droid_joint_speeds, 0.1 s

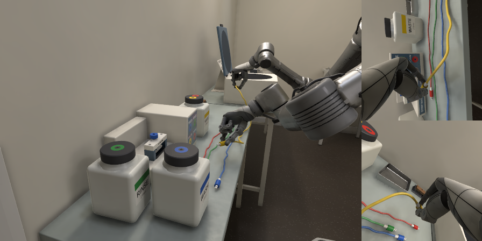R joints 11 27 -2 116 0 -88 23, 589 -453 196, 8 -23 -97, 95 -27 14, 3, tips 16 36 133, 17 62 135, 7 49 68, -11 46 60. L joints 50 27 -88 103 0 -88 43, 597 61 88, 37 60 -71, -78 62 11, 2, tips 16 -37 134, 22 -63 136, 7 -48 68, -11 -47 60. Torso joints 838. Base. Camera 530 874 452, 26 -91 -33, -96 -28 0

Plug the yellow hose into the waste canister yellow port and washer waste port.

[0.28, -0.48, -0.03, 0.02, -0.15, -0.14, 0.48, 1.00, -0.010, -0.069, 0.050, -0.020, 0.071, 0.060, 0.000, 0.000, -0.010, 0.000, 0.000, 0.000, 0.18, 0.20, -0.08, 0.09, 0.14, 0.61, -0.48, 1.00, 0.010, -0.040, -0.030, 0.016, 0.034, -0.032, 0.000, 0.000, 0.000, 0.000, 0.000, 0.000, 0.000, 0.000, 0.000, 0.00]
